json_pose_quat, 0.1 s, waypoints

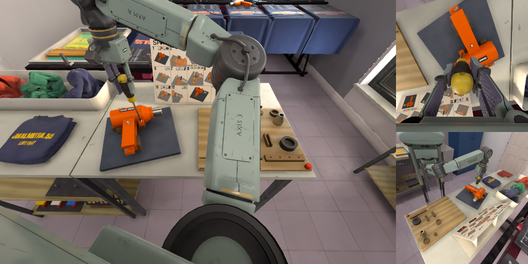R 564 401 238, -2 0 -100, -10 99 0, 30. Base. Head 20 50. Camera 228 26 536, 60 22 -77, 34 -94 0
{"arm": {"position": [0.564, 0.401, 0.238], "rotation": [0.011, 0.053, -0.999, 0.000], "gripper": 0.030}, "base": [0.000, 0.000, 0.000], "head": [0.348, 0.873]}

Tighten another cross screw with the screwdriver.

{"arm": {"position": [0.565, 0.404, 0.235], "rotation": [0.008, -0.312, -0.950, -0.005], "gripper": 0.022}, "head": [0.360, 0.868]}
